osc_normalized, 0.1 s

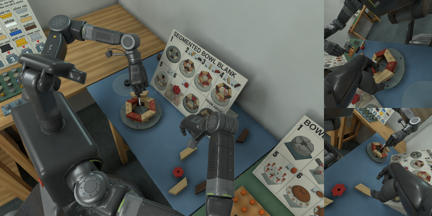R 422 -201 127, 0 0 -100, -3 100 0, 22, tips 15 22 124, 15 73 125, 6 44 74, -10 40 66, -21 39 59. L 415 140 88, 12 -8 -99, 51 86 -1, 22, tips 15 -21 124, 15 -72 125, 6 -43 74, -10 -40 65, -21 -39 60. Base. Camera 59 -530 931, 36 50 -79, 80 -59 -1

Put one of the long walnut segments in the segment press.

[0.000, 0.000, 0.000, 0.000, 0.000, 0.000, 0.55, 0.000, 0.000, 0.000, 0.000, 0.000, 0.000, 0.000, 0.000, 0.000, 0.000, 0.000, 0.000, 0.000, 0.000, 0.000, 0.029, 0.038, 0.098, 0.000, 0.002, 0.013, 0.55, 0.000, 0.000, 0.000, 0.000, 0.000, 0.000, 0.000, 0.000, 0.000, 0.000, 0.000, 0.000, 0.000, 0.000, 0.000, 0.000, 0.000, 0.000]
